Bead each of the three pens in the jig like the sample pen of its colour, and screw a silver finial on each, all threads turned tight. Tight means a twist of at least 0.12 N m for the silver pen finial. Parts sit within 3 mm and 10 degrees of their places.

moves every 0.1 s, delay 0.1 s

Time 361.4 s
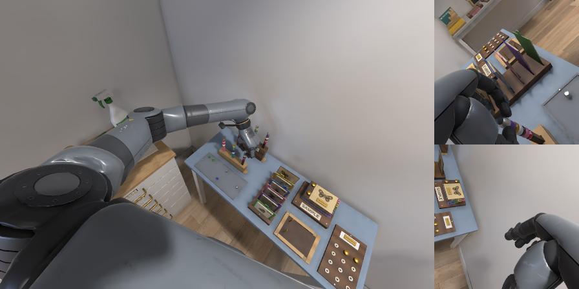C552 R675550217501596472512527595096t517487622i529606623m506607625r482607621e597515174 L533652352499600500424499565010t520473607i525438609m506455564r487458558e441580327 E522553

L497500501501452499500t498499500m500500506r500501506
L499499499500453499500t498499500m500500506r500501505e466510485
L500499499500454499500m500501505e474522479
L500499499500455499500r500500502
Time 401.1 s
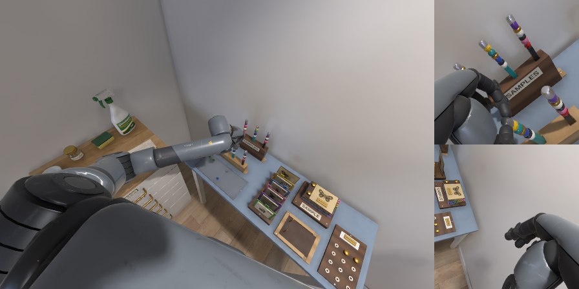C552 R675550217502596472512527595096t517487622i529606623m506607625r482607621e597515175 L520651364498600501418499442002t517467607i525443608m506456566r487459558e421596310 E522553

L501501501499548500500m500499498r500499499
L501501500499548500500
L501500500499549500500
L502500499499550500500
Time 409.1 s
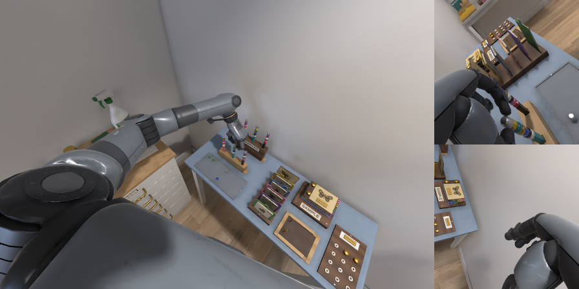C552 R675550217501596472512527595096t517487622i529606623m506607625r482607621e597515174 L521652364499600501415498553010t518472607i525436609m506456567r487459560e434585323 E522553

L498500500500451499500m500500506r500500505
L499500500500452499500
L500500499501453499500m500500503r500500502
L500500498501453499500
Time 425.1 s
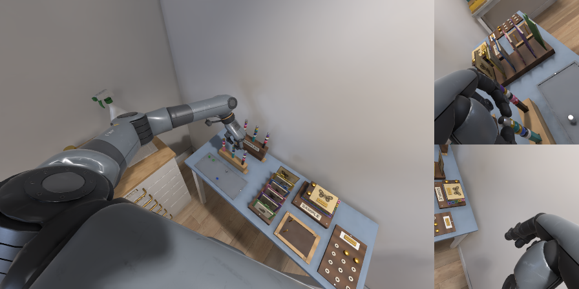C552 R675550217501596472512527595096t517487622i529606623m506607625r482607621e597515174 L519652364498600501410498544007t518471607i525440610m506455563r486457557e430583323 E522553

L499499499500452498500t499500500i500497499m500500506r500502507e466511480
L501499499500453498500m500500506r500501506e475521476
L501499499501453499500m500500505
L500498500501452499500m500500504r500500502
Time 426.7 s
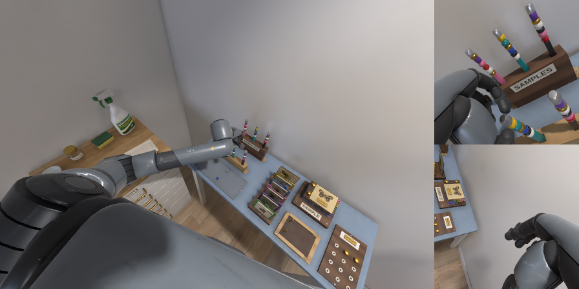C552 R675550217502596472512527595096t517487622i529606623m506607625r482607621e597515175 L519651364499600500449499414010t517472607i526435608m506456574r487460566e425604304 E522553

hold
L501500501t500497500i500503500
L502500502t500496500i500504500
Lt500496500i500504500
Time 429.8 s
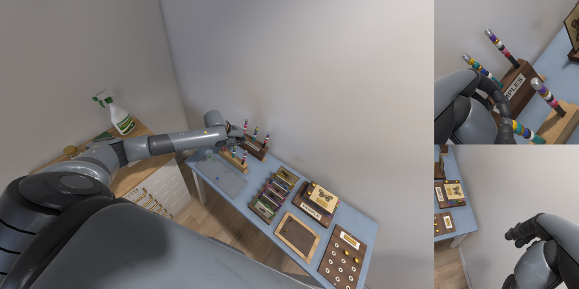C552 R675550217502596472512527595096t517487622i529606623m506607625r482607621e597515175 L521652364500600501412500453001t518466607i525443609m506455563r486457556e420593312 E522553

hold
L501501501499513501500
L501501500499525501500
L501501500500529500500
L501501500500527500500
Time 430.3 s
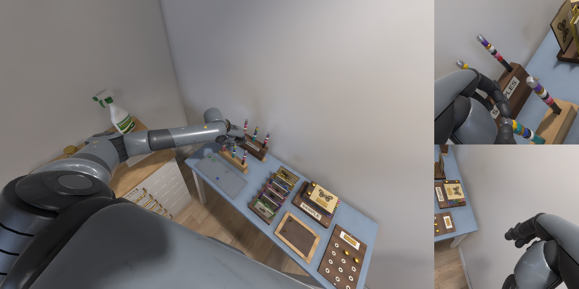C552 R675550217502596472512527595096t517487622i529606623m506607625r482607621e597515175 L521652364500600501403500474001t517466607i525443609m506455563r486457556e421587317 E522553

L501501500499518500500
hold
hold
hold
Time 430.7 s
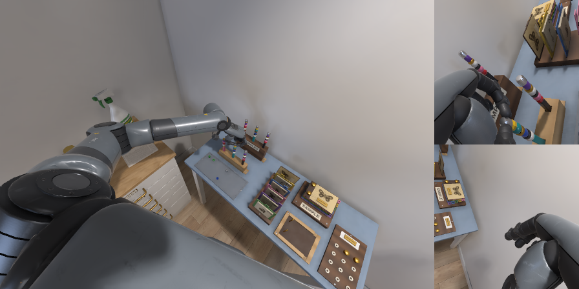C552 R675550217502596472512527595096t517487622i529606623m506607625r482607621e597515175 L521652364500600500400500495001t517466607i525443609m506455563r486457556e423585319 E522553

L500501500500513501500
L501501500500526501500
L502501499500532501500
L502501499500530501500
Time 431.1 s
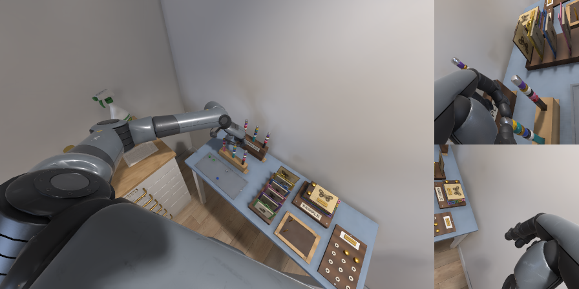C552 R675550217502596472512527595096t517487622i529606623m506607625r482607621e597515175 L522652364500600501402500519001t518466607i525443609m506455563r486457556e429584322 E522553

L501501500500519500500
hold
hold
hold
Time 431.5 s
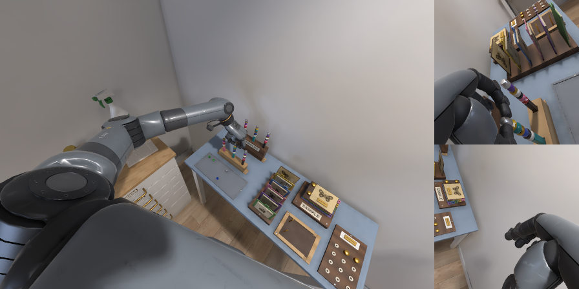C552 R675550217502596472512527595096t517487622i529606623m506607625r482607621e597515175 L522652363501600501409500541001t518466607i525443609m506455563r486457556e432583323 E522553

L500501499
L499501499
hold
hold
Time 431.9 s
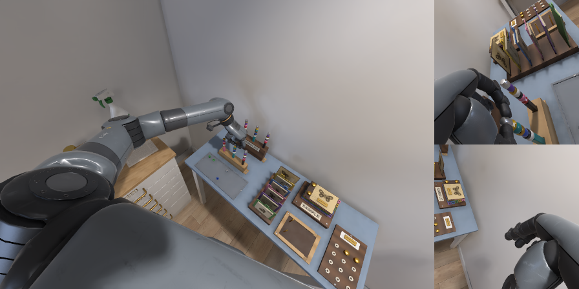C552 R675550217502596472512527595096t517487622i529606623m506607625r482607621e597515174 L521652363501600501409500541001t518466607i525443609m506455563r486457556e432583323 E522553

hold
Lt500490496i499510494
Lt501500500i500501500
Lt500501500i500499500
Lt500502500i500498500
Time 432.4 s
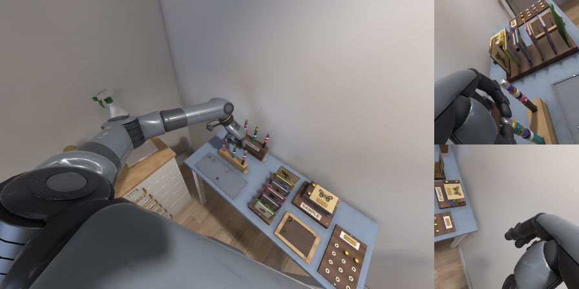C552 R675550217502596472512527595096t517487622i529606623m506607625r482607621e597515175 L521652363501600501409500541003t518468607i525442609m506455563r486457556e432583323 E522553

Lt500502500i500497500
Lt500503500i500497500
Lt500504500i501494500m500501504r500501504
Lm500500506r500502506
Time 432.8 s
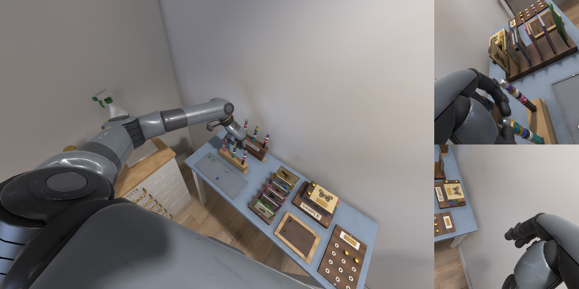C552 R675550217502596472512527595096t517487622i529606623m506607625r482607621e597515175 L521652363500600501409500541008t518471607i525438609m506455564r487458557e432583323 E522553

Lm500500506r500502507
Lm500500506r500501505
Lm500501505r500500504
L498499502t499500500m500501504
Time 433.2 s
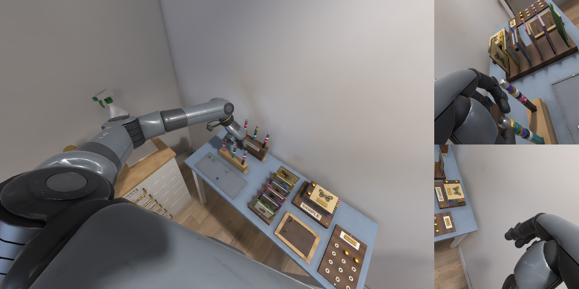C552 R675550217502596472512527595096t517487622i529606623m506607625r482607621e597515175 L521652363500600501409500541011t518472607i526435609m506456572r487460565e432583323 E522553

hold
hold
Lm500500501
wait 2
L500493500
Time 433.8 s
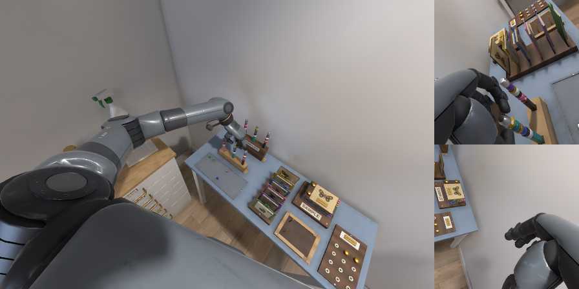C552 R675550217502596472512527595096t517487622i529606623m506607625r482607621e597515175 L521652364500600501409500541010t517472607i526435609m506456575r487460566e432583323 E522553

L500486500
L500482500
L498485497500501500500
L491500482500504500500
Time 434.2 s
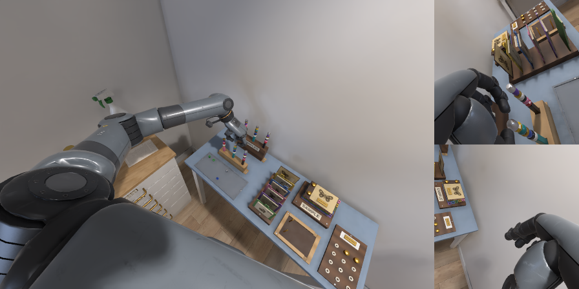C552 R675550217502596472512527595096t517487622i529606623m506607625r482607621e597515175 L521645363500600501409500542010t517472607i526435609m506456575r487460566e430581324 E522553

L483518466499506501500
L481532462499507501500
L484539469500508500500
L491547481500509500500e503515492
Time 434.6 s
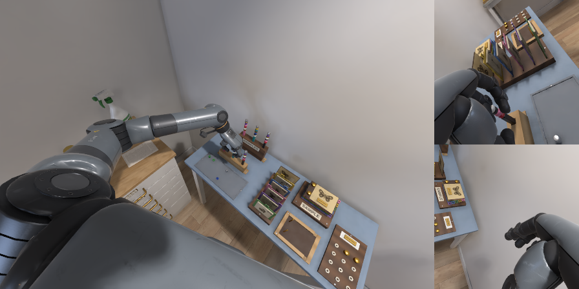C552 R675550217502596472512527595096t517487622i529606623m506607625r482607621e597515175 L514657349500600501414499551010t517472607i526435609m506456575r487460566e423585319 E522553

L497552493500508500500e517517496
L500555499500508500500e526520496
L501552500500508500500e528520496
L500531500e518512498
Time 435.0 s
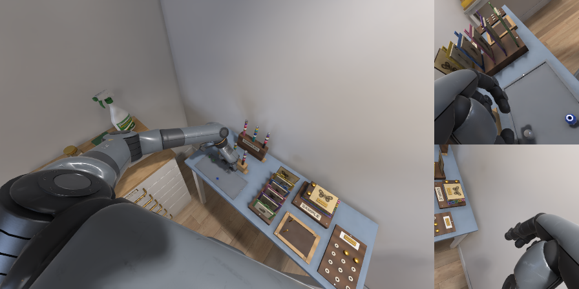C552 R675550217502596472512527595096t517487622i529606623m506607625r482607621e597515174 L513680347500600500421500561010t517472607i526435609m506456575r487460566e432594316 E522553

L499510500
hold
hold
L500499500500500500500
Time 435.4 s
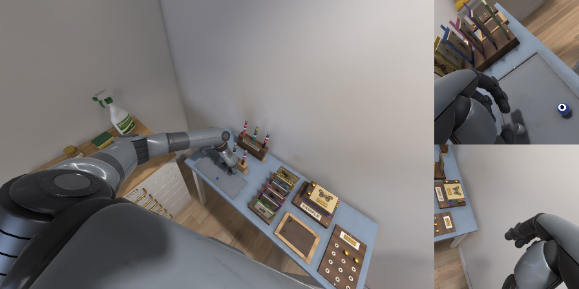C552 R675550217502596472512527595096t517487622i529606623m506607625r482607621e597515175 L513683347500600501421500562010t517472607i526435609m506456575r487460566e434595316 E522553

hold
Le500505495
Le502515487
Le504522481
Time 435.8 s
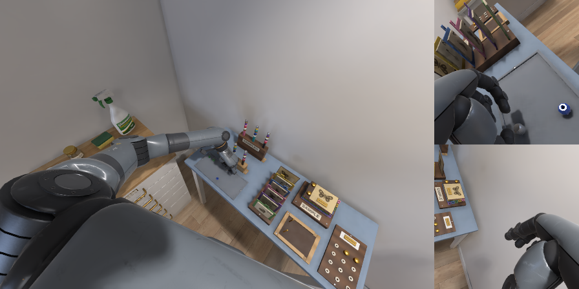C552 R675550217501596472512527595096t517487622i529606623m506607625r482607621e597515174 L513683347500600500421500562010t517472607i526435609m506456575r487460566e434598314 E522553

Le507524479
Le510524478
Le513522478
Le515520478
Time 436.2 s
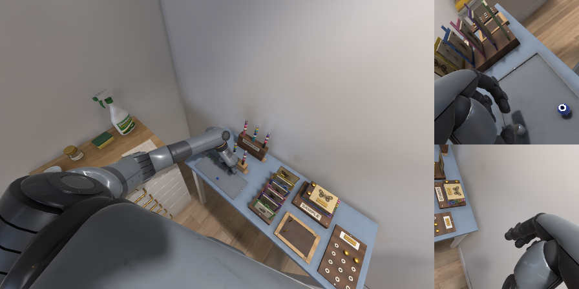C552 R675550217502596472512527595096t517487622i529606623m506607625r482607621e597515174 L513683347500600500421500562010t517472607i526435609m506456575r487460566e438608304 E522553

Le518518479
Le521516480
Le516511485
hold
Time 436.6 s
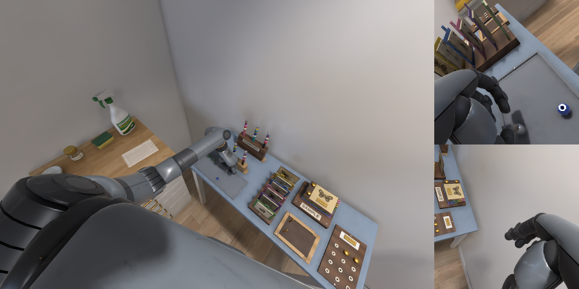C552 R675550217502596472512527595096t517487622i529606623m506607625r482607621e597515175 L513683347500600500421500562010t517472607i526435609m506456575r487460566e446614296 E522553

hold
hold
L499506500
L499512500
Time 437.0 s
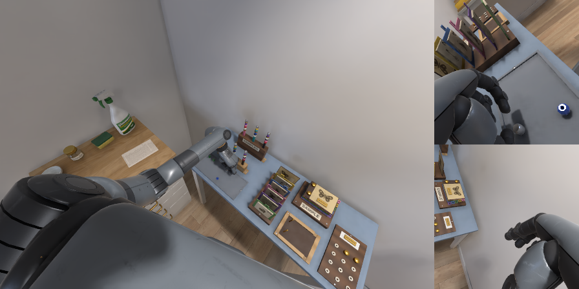C552 R675550217502596472512527595096t517487622i529606623m506607625r482607621e597515174 L513684347500600501421500562010t517472607i526435609m506456575r487460566e446614296 E522553

L500515500
L500515500
L500512500
L500507500
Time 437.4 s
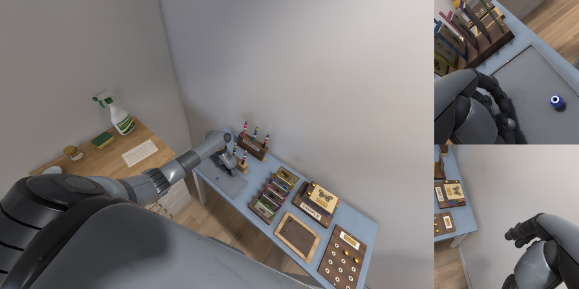C552 R675550217502596472512527595096t517487622i529606623m506607625r482607621e597515174 L513690347500600500421500562010t517472607i526435609m506456575r487460566e448614297 E522553

hold
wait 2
Li500499501
Lt500498501i500502501
Lt500496501i499504501
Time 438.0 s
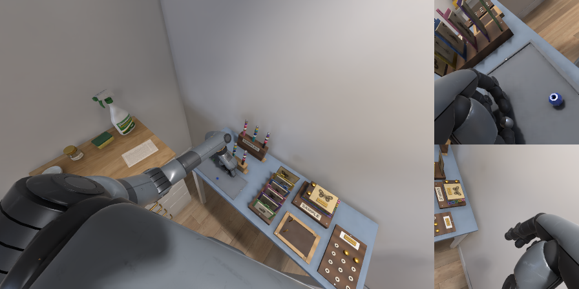C552 R675550217502596472512527595096t517487622i529606623m506607625r482607621e597515175 L513690347500600500421500562010t517472607i526435608m506456575r487460566e449614297 E522553

hold
Lt500497500i499505500
Li499505500
Lt500498500i499505500
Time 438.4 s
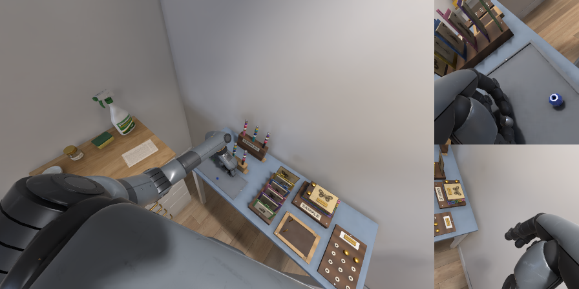C552 R675550217502596472512527595096t517487622i529606623m506607625r482607621e597515175 L513690347500600501421500562004t517468608i525441609m506456575r487460566e449614297 E522553

Lt500502500i500501500
Lt501499499i500501499m500500499r500500499
Lt501498498i500502498m500500497r500500497
L499497500500498500500t501496499i500504499
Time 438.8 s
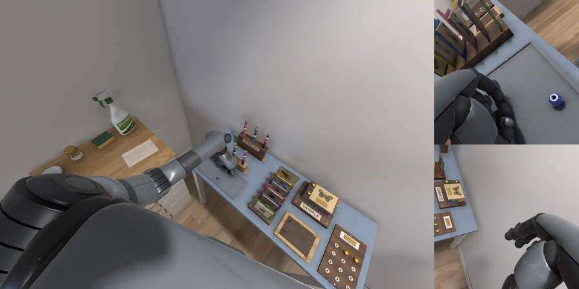C552 R675550217502596472512527595096t517487622i529606623m506607625r482607621e597515175 L513690347500600501421500562003t517468607i525443608m506456574r487459566e448614297 E522553

L498489499500496500500m500500497r500500497
L496473497500491500500m500500497r500500497
L495459495500486500500t500496499m500500497r500500497
L493453494500483500500i499504498m500500497r500500497
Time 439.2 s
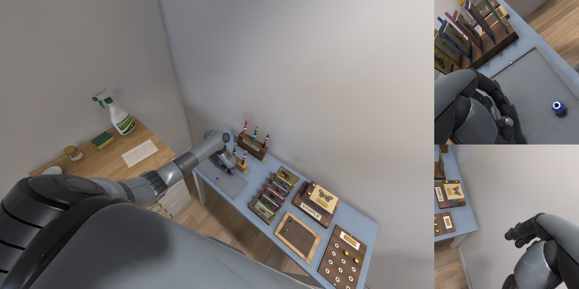C552 R675550217501596472512527595096t517487622i529606623m506607625r482607621e597515174 L512682346500600501416500554002t517468607i525443609m506456570r487459561e441616291 E522553

L493452495500483500500m500500497r500499498
L494453503500483500500e490504486
L496455512499483500500m500500498r500499499
L497462524499483500500
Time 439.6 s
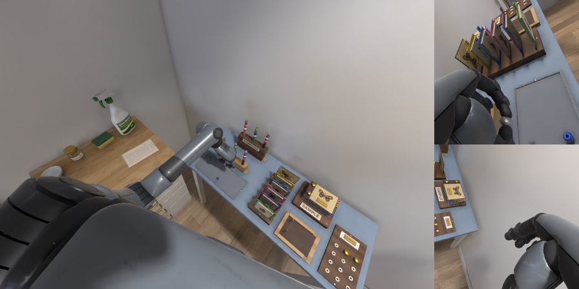C552 R675550217502596472512527595096t517487622i529606623m506607625r482607621e597515175 L509662346500600501405500530001t516467607i525444609m506456567r487459559e436618285 E522553

L498469535500483500500
L499477542500483500500
L500482545500483500500
L500485546500483500500
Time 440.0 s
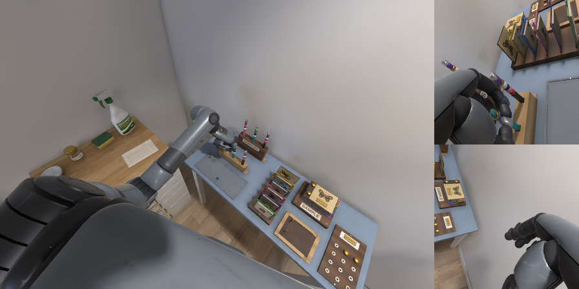C552 R675550217502596472512527595096t517487622i529606623m506607625r482607621e597515175 L508649362500600500400500505001t516467607i525444609m506456566r487458558e440615293 E522553

L500488543501484500500
L500493526501490500500
L500498509
L500500500
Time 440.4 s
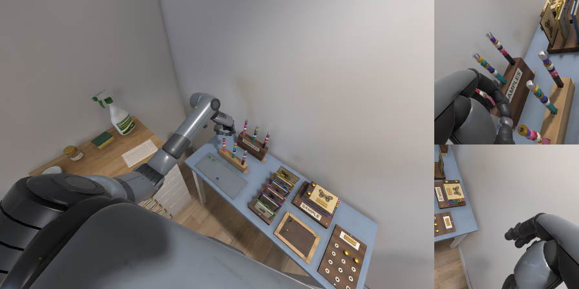C552 R675550217502596472512527595096t517487622i529606623m506607625r482607621e597515174 L508645376499600500401499487001t516467607i525444609m506456566r487458558e443612299 E522553

hold
hold
hold
L498507496
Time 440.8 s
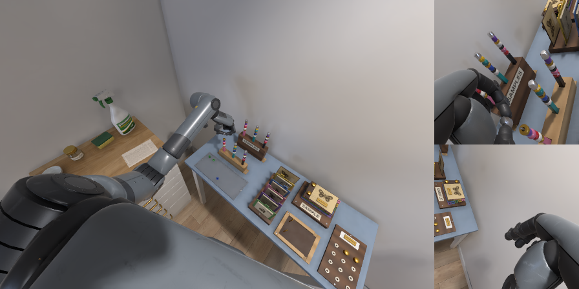C552 R675550217502596472512527595096t517487622i529606623m506607625r482607621e597515175 L508645376499600501401499487001t516467607i525444609m506456566r487458558e443612299 E522553

L496513492
L497512494
L500507500
L502505503
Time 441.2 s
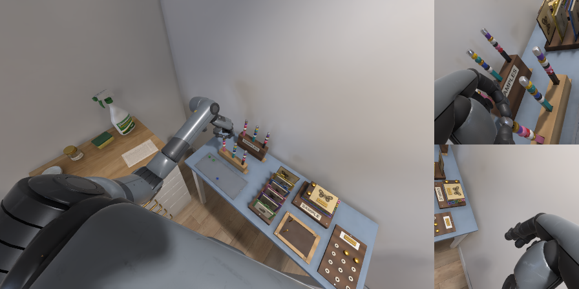C552 R675550217502596472512527595096t517487622i529606623m506607625r482607621e597515175 L508649374500600501401500487001t516467607i525444609m506456566r487458558e442613297 E522553

L503505503
L502505502
L500504500
L499502499
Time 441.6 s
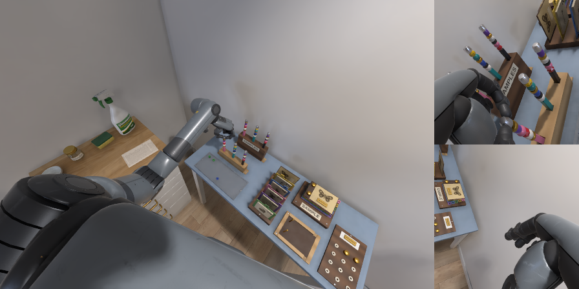C552 R675550217502596472512527595096t517487622i529606623m506607625r482607621e597515174 L508651375499600500401499487001t516467607i525444609m506456566r487458558e443613297 E522553

hold
hold
hold
L502501500500508500500t502495499i500505497m500499499
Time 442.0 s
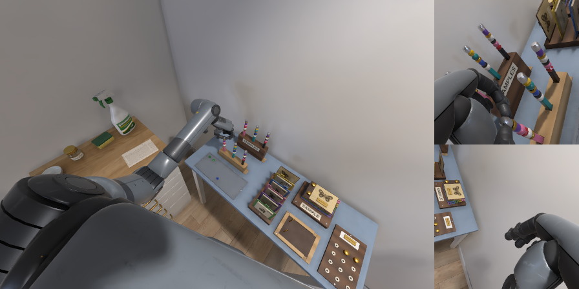C552 R675550217502596472512527595096t517487622i529606623m506607625r482607621e597515175 L508652375499600501401500487001t516467607i525444609m506456566r487458558e443613297 E522553

L504501500500517500500t502493498i499507496r500499499
L503501500500529500500m500499499e509485524
L502501499500539500500t502492497i499508496m500500499r500499499
L502501499499543500500m500500499r500500499
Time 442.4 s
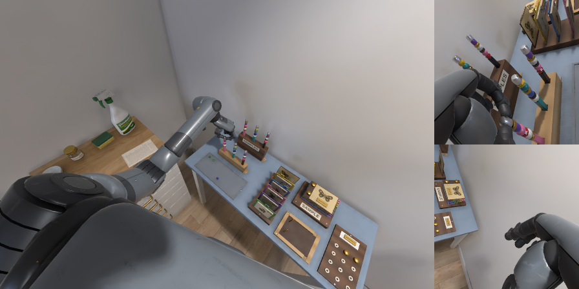C552 R675550217502596472512527596096t517487622i529606623m506607625r482607621e597515175 L510652375500600501402500520001t517467607i525444608m506455565r486457558e446607307 E522553

L501501499499544500500
L500501499500544500500
L500500499500541500500
L500500499500526500500
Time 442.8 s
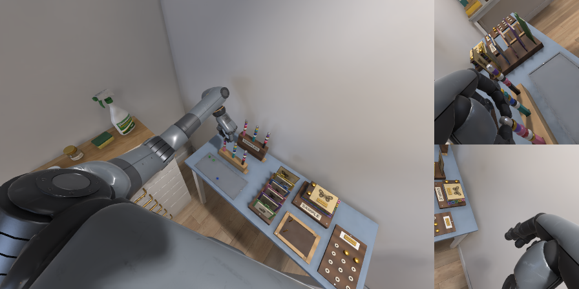C552 R675550217502596472512527595096t517487622i529606623m506607625r482607621e597515175 L510652374500600501434500575001t517467607i525444609m506455564r486457557e457593319 E522553

hold
hold
hold
hold
